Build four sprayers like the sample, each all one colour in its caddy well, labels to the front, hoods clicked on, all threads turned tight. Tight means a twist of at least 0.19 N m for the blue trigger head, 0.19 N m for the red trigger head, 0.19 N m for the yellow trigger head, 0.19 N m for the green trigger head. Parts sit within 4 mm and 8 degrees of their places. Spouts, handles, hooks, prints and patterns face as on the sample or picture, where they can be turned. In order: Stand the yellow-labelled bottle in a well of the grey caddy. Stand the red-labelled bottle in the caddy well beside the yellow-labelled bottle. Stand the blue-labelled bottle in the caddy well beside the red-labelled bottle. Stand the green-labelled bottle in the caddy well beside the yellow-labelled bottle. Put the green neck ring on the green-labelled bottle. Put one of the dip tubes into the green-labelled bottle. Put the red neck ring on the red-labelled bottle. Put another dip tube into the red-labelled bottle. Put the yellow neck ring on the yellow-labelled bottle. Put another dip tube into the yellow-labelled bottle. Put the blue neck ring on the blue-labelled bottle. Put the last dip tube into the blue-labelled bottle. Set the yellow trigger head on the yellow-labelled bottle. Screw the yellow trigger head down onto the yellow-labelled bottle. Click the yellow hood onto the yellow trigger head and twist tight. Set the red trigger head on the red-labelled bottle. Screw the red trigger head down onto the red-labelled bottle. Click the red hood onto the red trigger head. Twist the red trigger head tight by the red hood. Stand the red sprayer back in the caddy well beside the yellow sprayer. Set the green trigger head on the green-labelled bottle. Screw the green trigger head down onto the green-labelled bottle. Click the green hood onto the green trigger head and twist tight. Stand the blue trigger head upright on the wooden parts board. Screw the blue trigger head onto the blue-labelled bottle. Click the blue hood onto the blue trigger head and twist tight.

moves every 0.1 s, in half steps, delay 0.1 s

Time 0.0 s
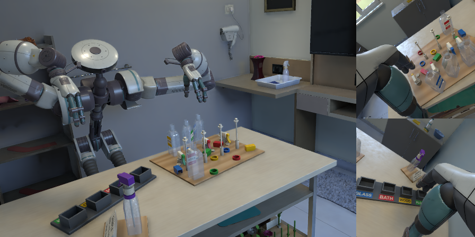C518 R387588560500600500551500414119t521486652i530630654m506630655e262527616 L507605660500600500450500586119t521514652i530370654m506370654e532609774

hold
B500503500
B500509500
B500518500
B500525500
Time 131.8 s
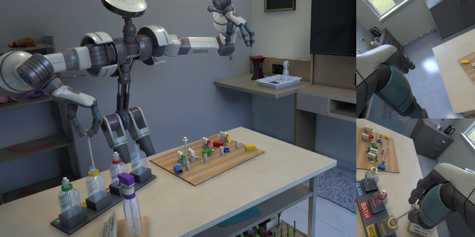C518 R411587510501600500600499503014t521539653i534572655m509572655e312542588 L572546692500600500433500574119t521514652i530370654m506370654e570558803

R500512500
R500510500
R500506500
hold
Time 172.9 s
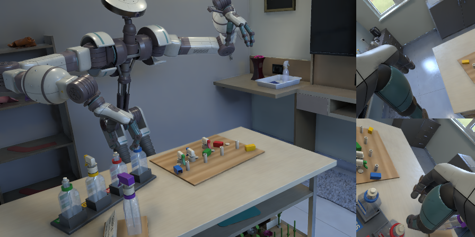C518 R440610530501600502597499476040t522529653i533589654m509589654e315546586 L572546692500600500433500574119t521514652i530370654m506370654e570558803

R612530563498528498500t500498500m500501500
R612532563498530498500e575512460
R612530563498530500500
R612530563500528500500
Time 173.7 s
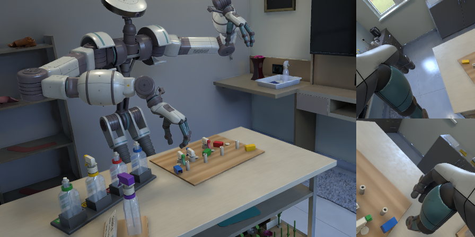C518 R487623556500600501579500438044t521526653i533590654m509590654e351555570 L572546692500600500433500574119t521514652i530370654m506370654e570558803

R610534563498530500500e638536485
R610534563498528500500e644538494
R612532563498528500500e648536504
R612534563500530500500e650536516
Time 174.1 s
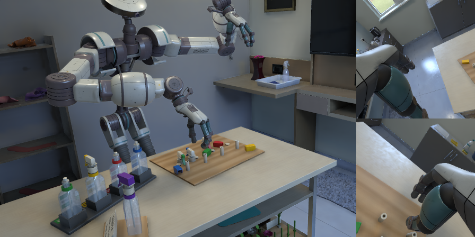C518 R510629569501600501564500423044t521526653i533590654m509590654e380562567 L572546692500600500433500574119t521514652i530370654m506370654e570558803

R612532563500530500500e651536526
R610536563498530502500e649536536
R610538563498528502500e649536548
R613532561498528500500e645532558
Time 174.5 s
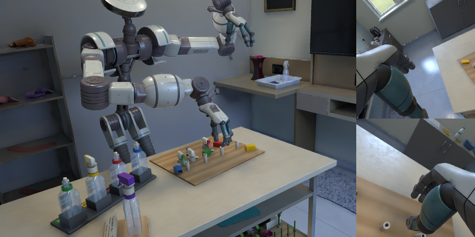C518 R533637582501600501546501411044t521526653i533590654m509590654e411569572 L572546692500600501433499574119t522514652i530370654m506370654e570559803

R609534561498528500500e638530568
R599536558498526500500e626530571
R589526550498524500500e608522571
R567522540500518500500e585518558
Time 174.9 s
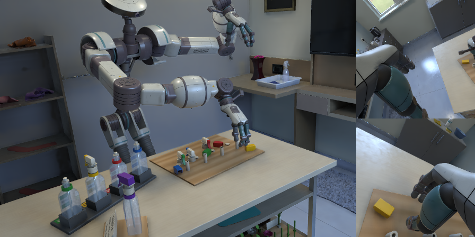C518 R556644595500600501527501404044t521526653i533590654m509590654e439576585 L572546692500600501433500574119t521514652i530370654m506370654e570558803

R547516527500512500500e559512543
R524510513498506500500
hold
hold
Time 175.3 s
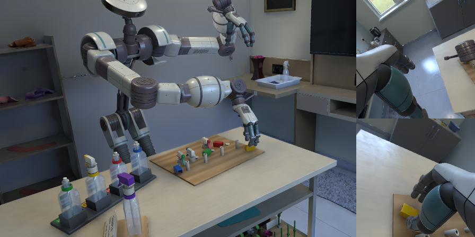C518 R567647601500600501517501402044t521526653i533590654m509590654e453578595 L572546692500600500433500574119t521514652i530370654m506370654e570558803

hold
R500516502502500500500t500502500i500499500m500499500
R500528504t500506500i500495500m500496500
R500534504t500509500i500492500m500492500
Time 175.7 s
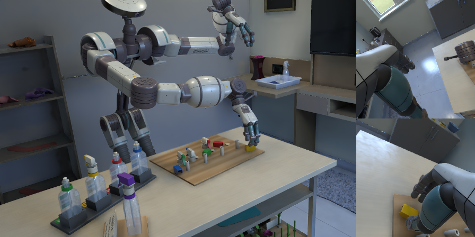C518 R567648601500600501517501401044t521526653i533590654m509590654e453579595 L572546692500600500433500574119t521514652i530370654m506370654e570558803

R500528502t500510500i500490500m500490500
R500522500t500511500i500490500m500489500
R500514500t500506500m500493500
R500504500t501507498i500497499m500498499
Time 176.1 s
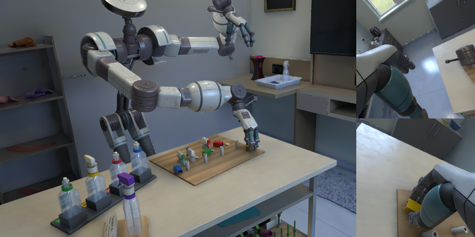C518 R567654602500600501517501401022t521537653i534579655m509579654e453582596 L572546692500600500433500574119t521514652i530370654m506370654e570558803

Rt502519493i499493497m499494496
Rt504529488i498487495m499488494
Rt503528489i498486495
Rt503528490i498484495m499486495
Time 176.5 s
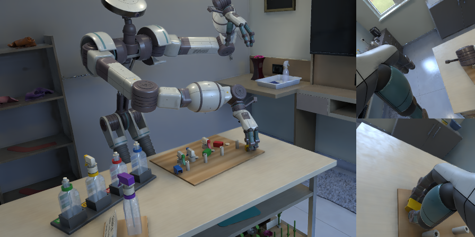C518 R567655602500600501517501401018t521540652i534578654m509578653e453583596 L572546692500600500433500574119t521514652i530370654m506370654e570558803

hold
hold
hold
R482490490500494500500e479488479
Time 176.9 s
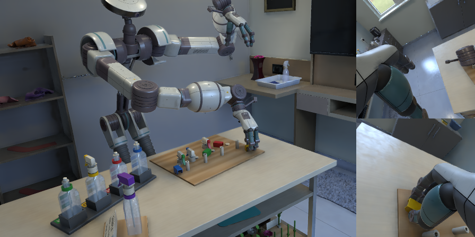C518 R567654602500600501517501401018t521540652i534577654m508578654e453583596 L572546692500600500433500574119t521514652i530370654m506370654e570558803

R463478477500486500500e455480459
R439466462500478500500e424472438
R421462454502470500500e400470427
R407456444502464500500e378464423
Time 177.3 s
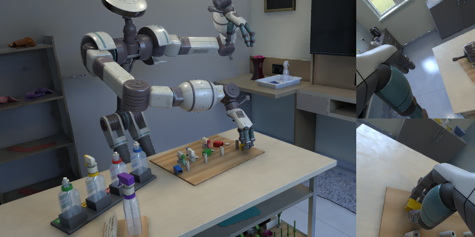C518 R558650597500600500529500404018t521540652i534577654m508578654e444579589 L572546692500600500433500574119t521514652i530370654m506370654e570558803

R399454439502462500500e364460427
R395456439502460500500e356458434
R395456439502460500500e351458446
R395458439502460500500e351458458
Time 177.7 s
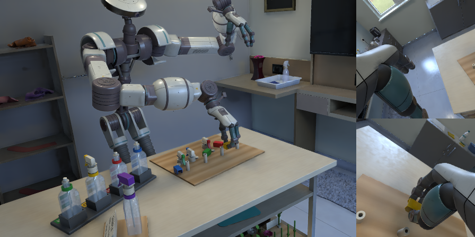C518 R537641585500600500554500416018t521540652i534577654m508578654e417571574 L572546692500600500433500574119t521514652i530370654m506370654e570558803

R396456437502460500500e351456468
R393460439502458500500e352456478
R394460437502458500500e356456490
R396458437502460500500e360456500
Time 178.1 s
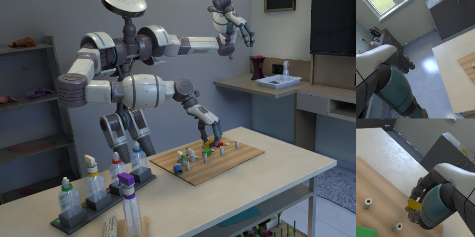C518 R515632572501600500576500435018t521540652i534577654m508578654e386563567 L572546692500600500433500574119t521514652i530370654m506370654e570558803

R396460437502460500500e368458509
R394462437502460500500
R394460437502458500500
R396460435502458500500
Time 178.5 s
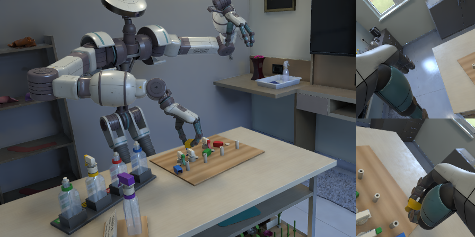C518 R493624560501600500592500460018t521540652i534577654m508578654e359554568 L572546692500600500433500574119t521514652i530370654m506370654e570558803

R396462435502460500500
R394464435502460500500
R394464437502458500500e431484526
R394466435502458502500e445486523
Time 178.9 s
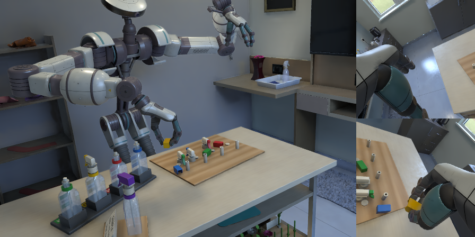C518 R472616547501600500599499488018t521540652i534577654m508578654e338550574 L572546692500600500433500574119t521514652i530370654m506370654e570558803

R396466435502458502500e458490519
R394466435502458500500
R394468435502458500500
R394470435502458502500
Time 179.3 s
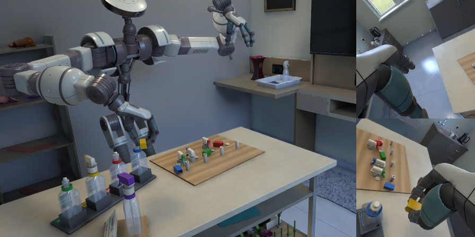C518 R449609534501600500598499518018t521540652i534577654m508578654e328548579 L572546692500600500433500574119t521514652i530370654m506370654e570558803

R394472437502458502500
R394474437502458502500e500492500
R394478437500460502500e508490494
R403484440500462502500
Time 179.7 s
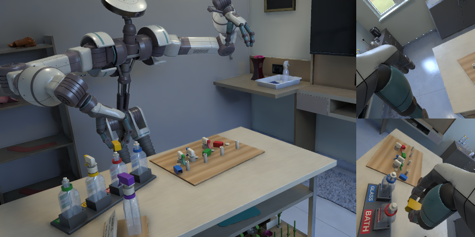C518 R427604521501600501589498547018t521540652i534577654m508578654e325547580 L572546692500600500433500574119t521514652i530370654m506370654e570558803

R415492448502466502500
R433504460502472504500
R453508471500480504500
R476506485
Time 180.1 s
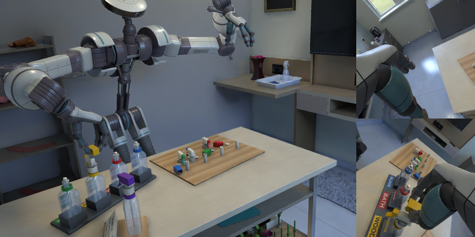C518 R411603512501600501576498565018t521540652i534577654m508578654e328547578 L572546692500600500433500574119t521514652i530370654m506370654e570558803

hold
hold
hold
R500502498
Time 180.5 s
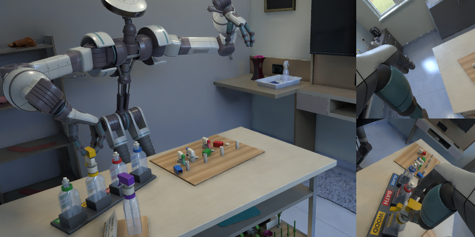C518 R409603510500600501574499567018t521540652i534577654m508578654e329548578 L572546692500600500433500574119t521514652i530370654m506370654e570558803

R500504496500500502500
R498508496
R498510498502502502500
R498512500
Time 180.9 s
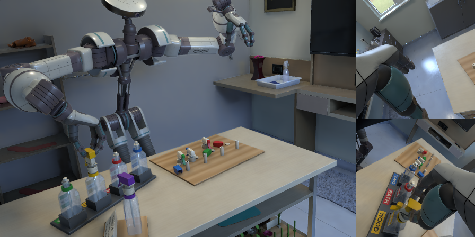C518 R409605510499600501574500567018t521540652i534577654m508578654e330548577 L572546692500600500433500574119t521514652i530370654m506370654e570558803

R500512500500500500500
R500512500
R500512500
R500512500
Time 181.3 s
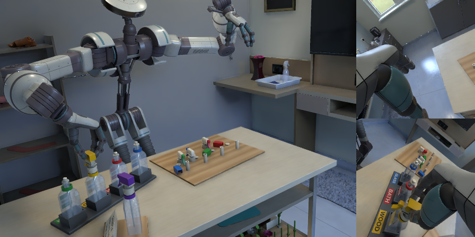C518 R408607510499600501575500566018t521540652i534577654m508578654e330549577 L572546692500600500433500574119t521514652i530370654m506370654e570558803

R500512500
R500512500
R500510500
R500510500
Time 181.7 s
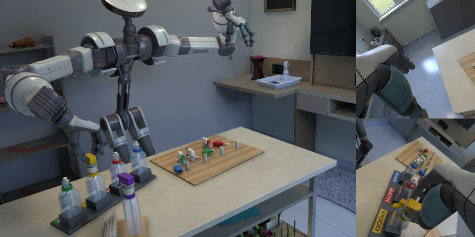C518 R408610510499600501575500566018t521540652i534577654m508578654e330549577 L572546692500600500433500574119t521514652i530370654m506370654e570558803

R500510500i497484494m500486494
R500500500
hold
hold
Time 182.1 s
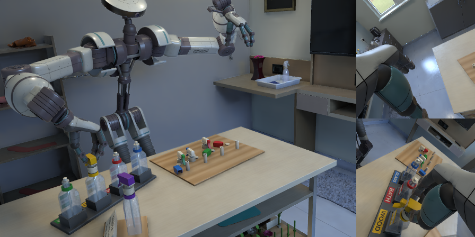C518 R409610510499600501575500566018t521540652i533577654m509578654e330550577 L572546692500600500433500574119t521514652i530370654m506370654e570558803

hold
hold
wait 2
R500504500
R500510500
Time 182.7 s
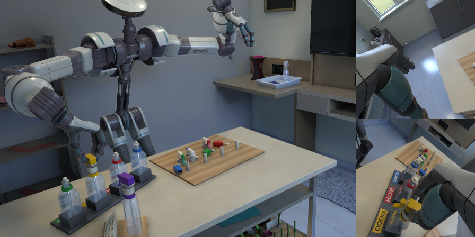C518 R409610510499600501575500566018t521540652i533577654m509578654e330550577 L572546692500600500433500574119t521514652i530370654m506370654e570559803

R500516500
R498520500
R498526498
R498528498t504529489i498486495m499487495
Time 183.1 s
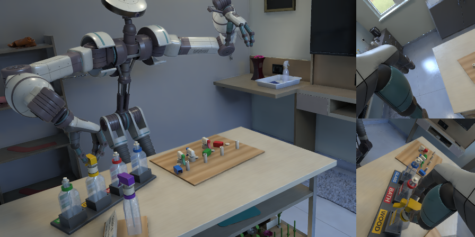C518 R409610510499600501575500566017t521540652i533577654m509577653e330550577 L572546692500600500433500574119t521514652i530370654m506370654e570558803

R498530498
R498532496
hold
hold
hold
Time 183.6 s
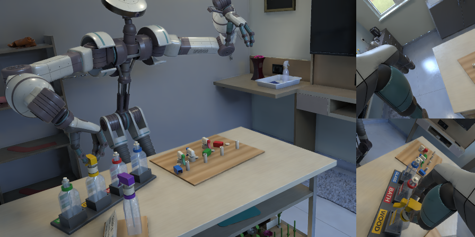C518 R409611510500600501575500566017t521540652i533577654m509577653e330550577 L572546693500600500433500574119t521514652i530370654m506370654e570558803

R498528496502502502500
R498520496502508502500
R498512496500516502500
R498508498500528500500
R498506498500536500500
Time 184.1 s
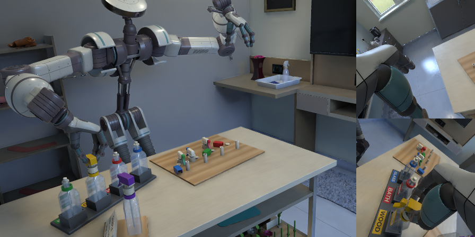C518 R409611510499600501578500562017t521540652i533577654m509577653e329550578 L572546692500600500433500574119t521514652i530370654m506370654e570559803

R498506498500540500500
R500504500500540500500
R500506500500542500500
R502506500500542500500
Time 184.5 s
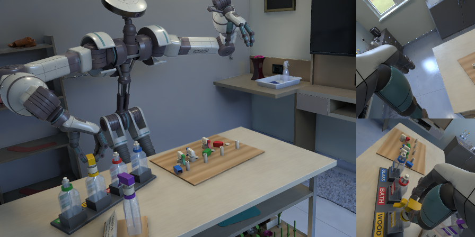C518 R409610510499600501592500539018t521540652i533577654m509577653e321549582 L572546692500600500433500574119t521514652i530370654m506370654e570559803

R500506498500540500500
R500504498500540500500
R500504498500542500500
R500506500500540500500
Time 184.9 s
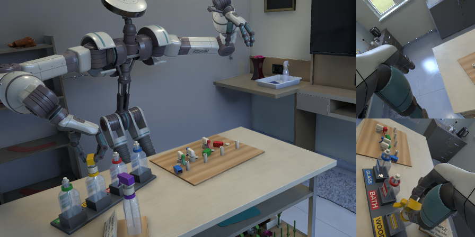C518 R409610510499600502599501511018t521540652i533577654m509577653e314548587 L572546692500600500433500574119t521514652i530370654m506370654e570558803

R500506500500540500500
R500504500500540500500
R500504500498542500500
R502506498498540500500
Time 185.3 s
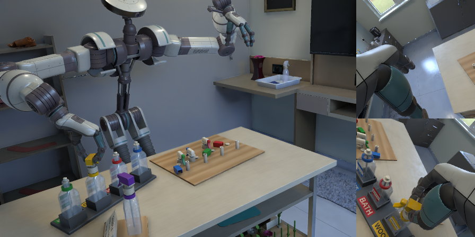C518 R409610510500600503598501482018t521540652i533577654m509577653e308547591 L572546692500600500433500574119t521514652i530370654m506370654e570558803

R500506498500540500500
R502506500500540500500
R500506498500542500500
R500506498500542500500
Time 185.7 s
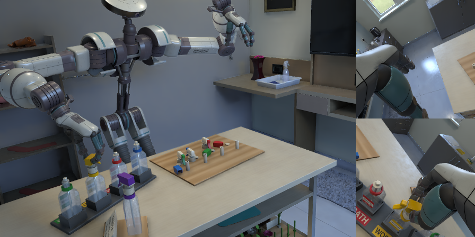C518 R410610510500600502589501455017t519540652i533576653m510579654e304545594 L572546692500600500433500574119t521514652i530370654m506370654e570558803

R502504498500542500500
R502504498500542500500t510529489i498489496m498483493
R500506496500542500500
R498504496500540500500t513530489i499491497
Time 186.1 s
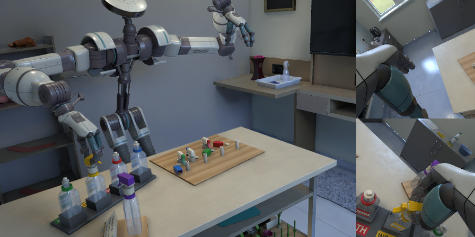C518 R410610510501600503573501432017t515540652i533574653m510581654e302545596 L572546692500600500433500574119t521514652i530370654m506370654e570558803

R498504496500530502500
R498504496500522502500t517530489m498481492
R500502498500498500500
hold
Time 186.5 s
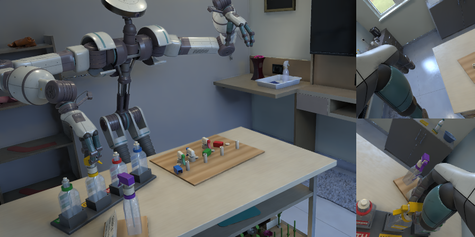C518 R410610510501600502558501419017t513539652i533572653m510581654e302545596 L572546692500600500433500574119t521514652i530370654m506370654e570558803

Rt518531489
hold
hold
R502502500500498500500t514524493i498494498m498485495
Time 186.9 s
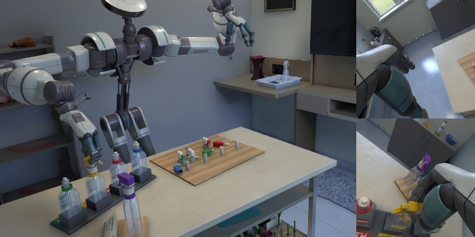C518 R410610510502600502562501421017t515539652i534573653m511581654e301545597 L572546692500600500433500574119t521514652i530370654m506370654e570558803

R502502500500492500500t505508498i499498499m499495498
R500500498500490500500t499500500i501500500m500501500
R500500498500490500500t500499500i501500500
R500500498500490500500i500501500m500501500
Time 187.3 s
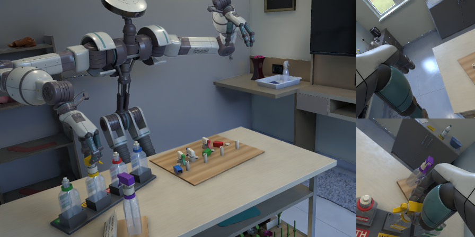C518 R410610510501600502567500426020t514537652i534574653m510582654e302545597 L572546692500600500433500574119t521514652i530370654m506370654e570558803

R500500500500490500500t501500500m500501500
R500500500500492500500t500498500i500503500m500503500
R500496500t502492500i500508500m500507500
R500478500t505492500i500510500m499505500
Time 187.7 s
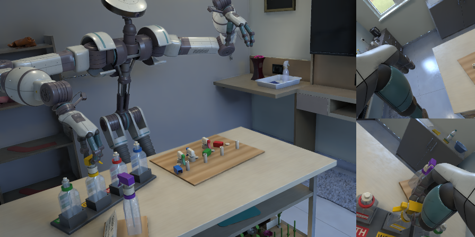C518 R410610510501600502572500430025t515536652i534577654m511584654e302545596 L572546692500600500433500574119t521514652i530370654m506370654e570558803

R500456500t505495501i500507501
R502448502t504499501m499499501
R508454510500498500500m499498501
R525476527500492500500
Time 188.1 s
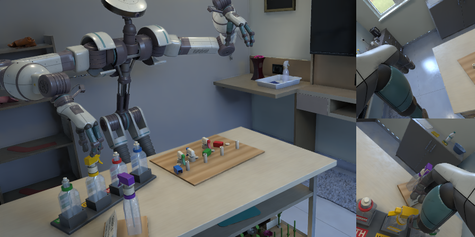C518 R410602510501600502572500430037t520529653i534586654m509588655e301544597 L572546692500600500433500574119t521514652i530370654m506370654e570558803

R545498543502486500500m500499500
R566514564502478500500
R578518576500474500500
R586522586500472500500
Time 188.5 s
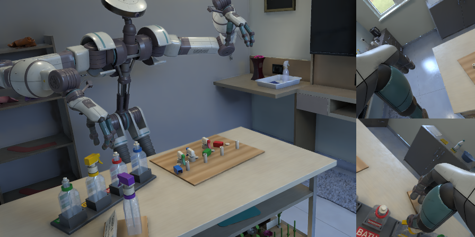C518 R421601521501600502580500440036t521530653i534586655m509586655e303544595 L572546692500600500433500574119t521514652i530370654m506370654e570559803

R590524590500470498500
R590524590502470498500
R590520590502470498500e541510469
R590520588500470500500
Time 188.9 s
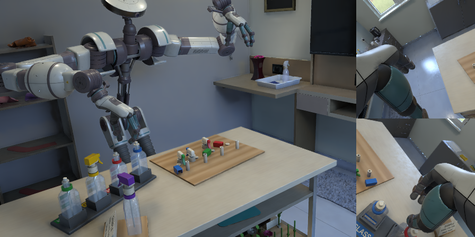C518 R439606539501600502591500458036t521530653i534586655m509586655e309547591 L572546692500600500433500574119t521514652i530370654m506370654e570559803

R590520588500470500500
R590526590500470500500
R592524588500470498500
R592524588500470498500e573522462
